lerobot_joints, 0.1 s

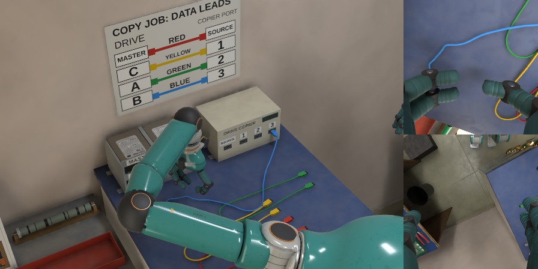R joints 162 73 -77 101 139 -115 -14, 334 -163 324, 0 0 -100, 0 100 0, 126, tips 0 -75 146, 12 74 147, -12 74 147. L joints 107 111 -68 112 110 -95 80, 408 421 82, -1 0 -100, -62 -78 1, 26, tips 0 22 130, 12 -21 131, -12 -21 130. Torso joints 381. Base. Camera -852 406 1290, 78 -1 -63, -4 -100 -4
{"right_j1.pos": 161.5, "right_j2.pos": 72.7, "right_j3.pos": -77.0, "right_j4.pos": 100.8, "right_j5.pos": 139.5, "right_j6.pos": -115.0, "right_j7.pos": -14.1, "right_grip.pos": 100, "right_thumb_x.pos": 0.0, "right_thumb_y.pos": -74.9, "right_thumb_z.pos": 145.6, "right_index_x.pos": 11.5, "right_index_y.pos": 73.6, "right_index_z.pos": 146.7, "right_middle_x.pos": -11.5, "right_middle_y.pos": 73.6, "right_middle_z.pos": 146.7, "left_j1.pos": 107.2, "left_j2.pos": 110.8, "left_j3.pos": -68.1, "left_j4.pos": 112.2, "left_j5.pos": 110.0, "left_j6.pos": -95.5, "left_j7.pos": 80.4, "left_grip.pos": 20, "left_thumb_x.pos": 0.0, "left_thumb_y.pos": 21.9, "left_thumb_z.pos": 129.6, "left_index_x.pos": 11.5, "left_index_y.pos": -20.6, "left_index_z.pos": 130.5, "left_middle_x.pos": -11.5, "left_middle_y.pos": -20.8, "left_middle_z.pos": 130.5, "t1.pos": 381.2, "forward.pos": 0.0, "left.pos": 0.0, "turn_left.pos": 0.0}

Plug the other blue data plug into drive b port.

{"right_j1.pos": 161.5, "right_j2.pos": 72.7, "right_j3.pos": -77.0, "right_j4.pos": 100.8, "right_j5.pos": 139.5, "right_j6.pos": -115.1, "right_j7.pos": -14.1, "right_grip.pos": 100, "right_thumb_x.pos": 0.0, "right_thumb_y.pos": -74.9, "right_thumb_z.pos": 145.6, "right_index_x.pos": 11.5, "right_index_y.pos": 73.6, "right_index_z.pos": 146.8, "right_middle_x.pos": -11.5, "right_middle_y.pos": 73.6, "right_middle_z.pos": 146.8, "left_j1.pos": 102.7, "left_j2.pos": 113.7, "left_j3.pos": -70.5, "left_j4.pos": 106.1, "left_j5.pos": 107.7, "left_j6.pos": -91.7, "left_j7.pos": 73.9, "left_grip.pos": 21, "left_thumb_x.pos": 0.0, "left_thumb_y.pos": 22.4, "left_thumb_z.pos": 129.1, "left_index_x.pos": 11.5, "left_index_y.pos": -20.9, "left_index_z.pos": 130.6, "left_middle_x.pos": -11.5, "left_middle_y.pos": -21.0, "left_middle_z.pos": 130.6, "t1.pos": 381.2, "forward.pos": 0.1, "left.pos": 0.0, "turn_left.pos": 0.0}
